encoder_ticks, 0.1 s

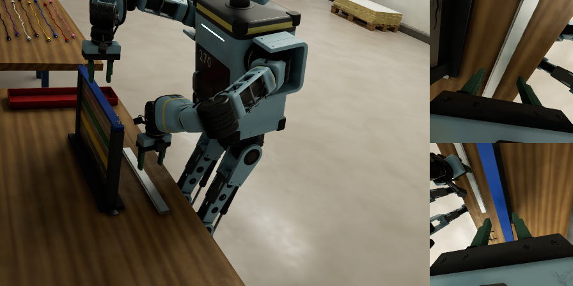R joints 112 8 -97 74 -77 88 -24, 498 -3 357, -1 1 -100, 100 -1 -1, 46. L joints 88 35 -113 114 67 -68 7, 341 140 97, 0 0 -100, -98 -19 0, 70. Torso joints 504. Base. Camera 889 1297 946, -49 -72 -49, -87 46 20
3325,2142,947,2893,1172,3051,1771,46,3053,2442,763,3349,2807,1277,2131,70,504,0,0,2048

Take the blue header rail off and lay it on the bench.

3324,2143,946,2893,1172,3051,1769,46,3041,2431,743,3326,2791,1302,2036,70,504,0,0,2048
